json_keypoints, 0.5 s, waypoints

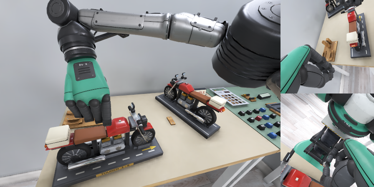R 434 -11 224, 2 -12 -99, -99 -13 -1, 3, tips 18 33 106, 18 59 108, 6 44 65, -10 42 58, -22 42 52. L 467 299 289, -1 -1 -100, -57 82 0, 0, tips 15 -42 124, 24 -50 126, 6 -49 124, -10 -42 60, -21 -40 54. Base. Camera 214 -24 432, 81 -24 -53, -24 -97 7
{"right": {"points": [430.7, 3.1, 343.0, 444.9, -9.5, 223.9, 422.1, -12.6, 223.8], "thumb": [17.6, 33.3, 106.2], "index": [18.3, 58.6, 107.7], "middle": [6.3, 44.2, 64.6], "ring": [-10.3, 42.4, 57.7], "little": [-22.1, 41.5, 52.5]}, "left": {"points": [468.0, 299.7, 408.6, 461.7, 307.2, 288.6, 473.1, 290.8, 288.6], "thumb": [15.2, -41.6, 123.8], "index": [23.6, -50.2, 125.7], "middle": [5.7, -49.4, 124.5], "ring": [-9.8, -41.8, 59.9], "little": [-21.0, -40.2, 54.5]}, "base": [0.0, 0.0, 0.000]}

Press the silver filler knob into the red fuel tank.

{"right": {"points": [476.0, -41.6, 301.2, 484.9, -38.2, 181.2, 468.2, -49.2, 181.3], "thumb": [18.0, 36.5, 105.0], "index": [18.8, 54.3, 105.8], "middle": [6.3, 45.2, 62.6], "ring": [-9.8, 43.2, 56.4], "little": [-21.0, 42.2, 51.0]}, "left": {"points": [468.3, 299.8, 408.6, 461.9, 307.2, 288.6, 473.3, 290.8, 288.6], "thumb": [15.6, -44.6, 122.5], "index": [22.8, -47.8, 124.2], "middle": [5.6, -48.1, 124.1], "ring": [-9.9, -41.9, 59.5], "little": [-20.6, -40.1, 54.6]}, "base": [0.1, -0.1, 0.000]}
